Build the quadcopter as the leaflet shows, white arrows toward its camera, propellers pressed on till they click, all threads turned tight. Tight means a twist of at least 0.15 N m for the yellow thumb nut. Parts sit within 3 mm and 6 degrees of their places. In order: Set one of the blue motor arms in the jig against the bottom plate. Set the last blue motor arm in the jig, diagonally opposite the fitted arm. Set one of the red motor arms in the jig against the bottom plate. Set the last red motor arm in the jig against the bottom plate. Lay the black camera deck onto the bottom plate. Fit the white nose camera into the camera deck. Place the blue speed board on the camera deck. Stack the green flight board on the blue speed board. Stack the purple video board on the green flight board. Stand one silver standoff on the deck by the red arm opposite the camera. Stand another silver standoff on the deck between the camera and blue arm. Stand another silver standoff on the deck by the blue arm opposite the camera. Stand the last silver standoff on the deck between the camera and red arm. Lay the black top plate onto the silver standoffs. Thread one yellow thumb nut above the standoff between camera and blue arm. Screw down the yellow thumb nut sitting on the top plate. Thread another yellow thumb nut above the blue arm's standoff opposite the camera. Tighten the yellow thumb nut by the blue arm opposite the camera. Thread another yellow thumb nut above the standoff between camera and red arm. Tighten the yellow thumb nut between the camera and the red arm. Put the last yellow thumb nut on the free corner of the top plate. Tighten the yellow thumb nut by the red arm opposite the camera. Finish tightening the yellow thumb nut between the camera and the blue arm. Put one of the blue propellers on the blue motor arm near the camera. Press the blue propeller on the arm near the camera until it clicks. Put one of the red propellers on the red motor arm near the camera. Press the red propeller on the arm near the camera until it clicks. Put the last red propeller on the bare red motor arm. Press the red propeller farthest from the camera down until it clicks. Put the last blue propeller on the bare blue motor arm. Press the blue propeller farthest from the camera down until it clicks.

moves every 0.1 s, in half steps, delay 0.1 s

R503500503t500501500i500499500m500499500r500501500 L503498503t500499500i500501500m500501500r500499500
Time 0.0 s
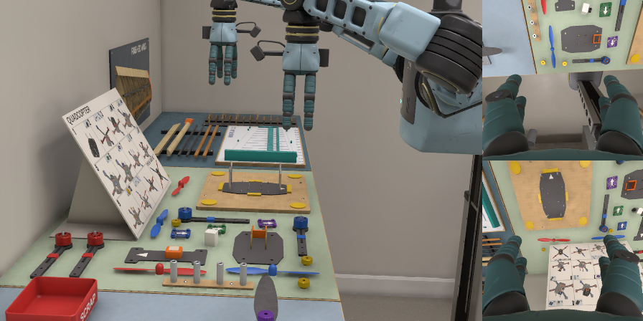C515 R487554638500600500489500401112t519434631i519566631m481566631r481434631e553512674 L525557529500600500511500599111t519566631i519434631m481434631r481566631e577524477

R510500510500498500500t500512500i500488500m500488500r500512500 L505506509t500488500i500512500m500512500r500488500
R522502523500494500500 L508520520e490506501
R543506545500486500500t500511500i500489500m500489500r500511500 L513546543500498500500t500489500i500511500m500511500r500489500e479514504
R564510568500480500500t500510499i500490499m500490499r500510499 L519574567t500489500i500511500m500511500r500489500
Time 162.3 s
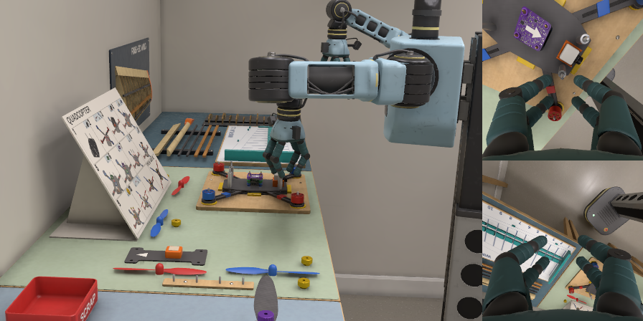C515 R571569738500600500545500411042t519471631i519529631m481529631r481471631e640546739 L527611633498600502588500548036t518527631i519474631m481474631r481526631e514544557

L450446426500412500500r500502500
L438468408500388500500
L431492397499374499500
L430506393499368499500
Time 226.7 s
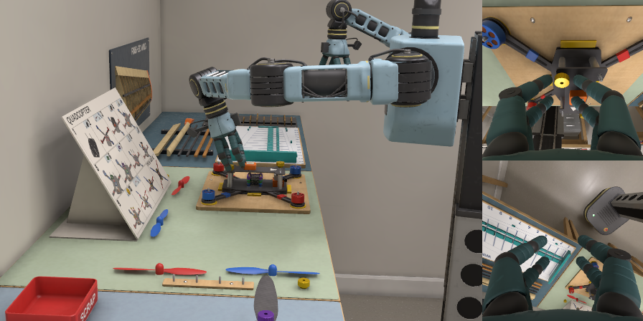C515 R571569738500600500545500411042t519471631i519529631m481529631r481471631e641545739 L495610640535594505485500599028t518522631i519478631m481478631r481521631e514550571

L494498511500350500500e496492408
L493498510501348499500e498486416
L491498505501348499500e502480424
L490498504501350499500e503472442
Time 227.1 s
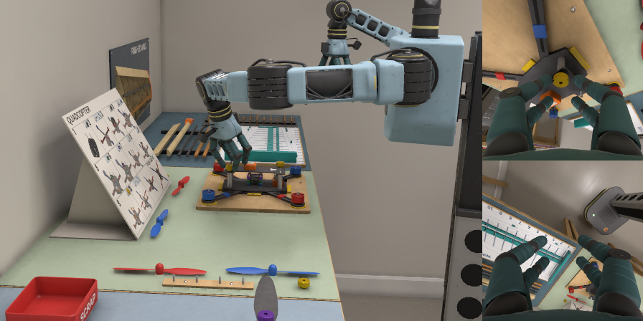C515 R571569738500600500545500411042t519471631i519529631m481529631r481471631e641545739 L493610643518594530415500552028t518522631i519478631m481478631r481522631e514548557

L489498500501350499500
L487498498503350500500
L487498495503350500500
L487498493503350500500
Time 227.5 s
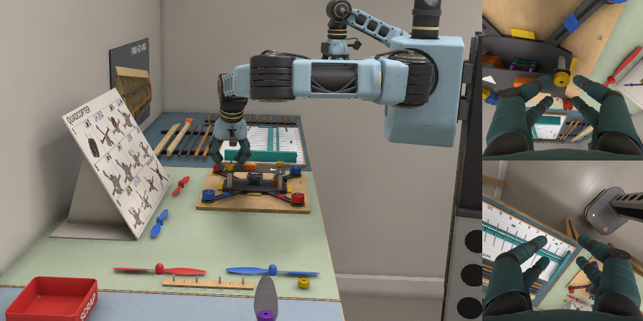C515 R571569738500600500545500411042t519471631i519529631m481529631r481471631e641546739 L490610643489594533405499470028t518522631i519478631m481478631r481522631e514542552

L490498490503350500500
L492498488501356501500
L493498490501396501500
L496498493501442501500
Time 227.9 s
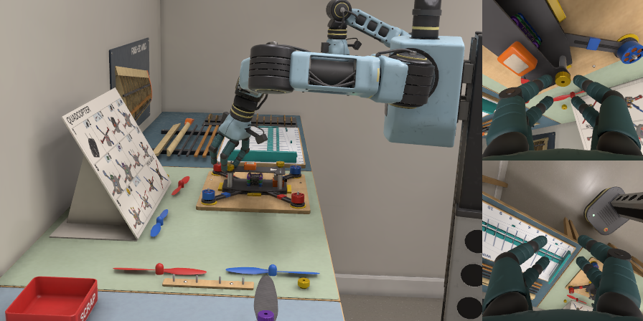C515 R571569738500600500545500411042t519471631i519529631m481529631r481471631e641546739 L488610642468593516454500411028t518522631i519478631m481478631r481522631e514540559

hold
L502498496
hold
hold
